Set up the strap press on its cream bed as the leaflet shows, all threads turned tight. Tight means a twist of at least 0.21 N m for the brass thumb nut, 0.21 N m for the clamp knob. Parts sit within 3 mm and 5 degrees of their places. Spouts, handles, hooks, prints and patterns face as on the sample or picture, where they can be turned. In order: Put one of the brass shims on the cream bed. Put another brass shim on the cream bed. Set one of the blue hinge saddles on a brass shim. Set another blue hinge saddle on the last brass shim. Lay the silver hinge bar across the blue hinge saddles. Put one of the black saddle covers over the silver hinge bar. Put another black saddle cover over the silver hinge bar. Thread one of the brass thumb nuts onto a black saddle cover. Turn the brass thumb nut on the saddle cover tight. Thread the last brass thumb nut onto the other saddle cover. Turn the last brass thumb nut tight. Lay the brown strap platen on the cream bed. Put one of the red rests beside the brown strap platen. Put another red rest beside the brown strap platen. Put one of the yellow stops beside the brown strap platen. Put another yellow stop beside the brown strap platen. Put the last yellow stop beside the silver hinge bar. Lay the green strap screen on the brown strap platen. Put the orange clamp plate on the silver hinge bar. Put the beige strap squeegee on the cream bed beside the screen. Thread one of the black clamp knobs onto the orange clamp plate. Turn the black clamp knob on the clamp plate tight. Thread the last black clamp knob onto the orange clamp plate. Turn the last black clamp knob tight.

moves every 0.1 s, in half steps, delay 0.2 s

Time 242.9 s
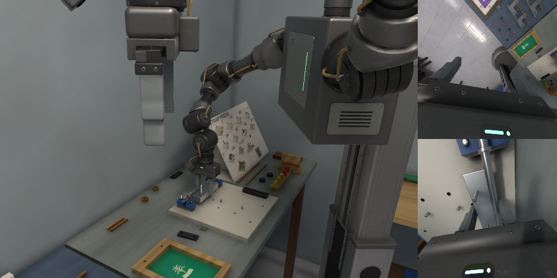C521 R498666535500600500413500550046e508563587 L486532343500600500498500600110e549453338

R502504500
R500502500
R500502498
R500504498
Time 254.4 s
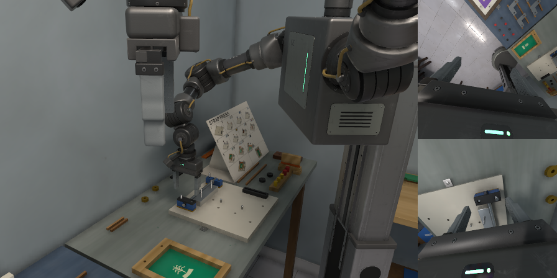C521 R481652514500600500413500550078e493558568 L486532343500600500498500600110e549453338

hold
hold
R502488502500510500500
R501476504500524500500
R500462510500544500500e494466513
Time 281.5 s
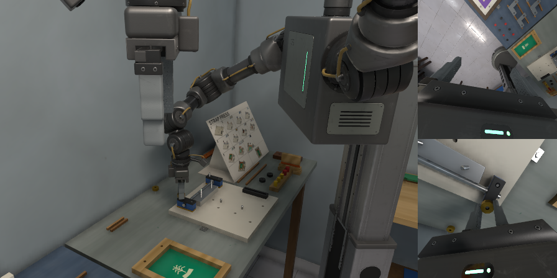C521 R476660518500600500506500400026e499568569 L486532343500600500498500600110e549453338

R502500500500516500500
hold
R498500500500494500500
R498500500500466500500
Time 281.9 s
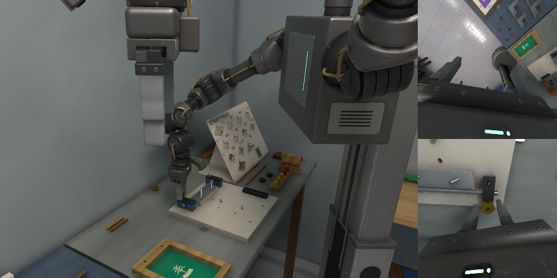C521 R477660518500600500476500403039e500570569 L486532343500600500498500600110e549453338

R500498500500434500500e486482498
R500498500500410500500
R500500500500396500500
R502500500500392500500
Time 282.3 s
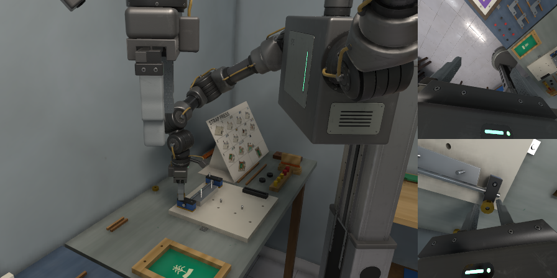C521 R476660518500600500510500401039e499568569 L486532343500600500498500600110e549453338

R500500500500392500500
R500500500500392500500e483474495
R500500500500390500500
R500498500500392500500
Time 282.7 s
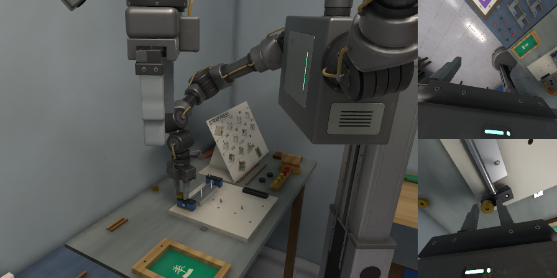C521 R476660518500600500579500439039e496564569 L486532343500600500498500600110e549453338

R502500500500394500500
R500500500500392500500
R500500500500392500500e484474489
R500498500500392500500
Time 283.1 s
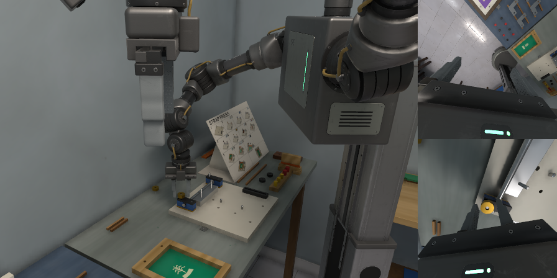C521 R476660518500600500599500516039e493559568 L486532343500600500498500600110e549453338

R500498500500392500500
R500500500500392500500
R500500500500392500500
R502500500500392500500e483474483
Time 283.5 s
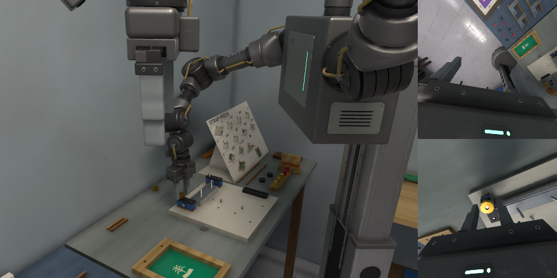C521 R476660518500600500555500583039e490554566 L486532343500600500498500600110e549453338

R500498500500392500500
R500498500500392500500
R500500500500390500500e495490495
R500500500500392500500e502502502
